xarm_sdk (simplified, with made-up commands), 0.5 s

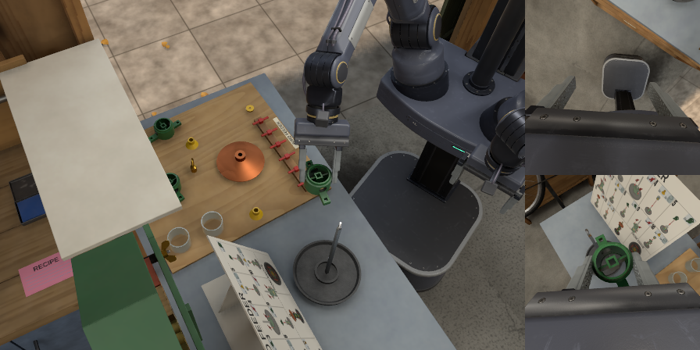R 624 -125 347, 52 37 -77, 59 -81 0, 57. L 413 162 301, 0 0 -100, 0 -100 0, 110. Base. Camera 1156 147 1306, -41 -33 -85, -62 78 0
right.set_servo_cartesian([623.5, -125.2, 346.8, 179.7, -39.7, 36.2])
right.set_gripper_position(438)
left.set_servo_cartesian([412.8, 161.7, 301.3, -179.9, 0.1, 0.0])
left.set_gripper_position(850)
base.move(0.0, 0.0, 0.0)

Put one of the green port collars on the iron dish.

right.set_servo_cartesian([656.8, -40.6, 346.9, 179.8, -40.1, 40.7])
right.set_gripper_position(362)
base.move(0.1, -0.2, 0.0)
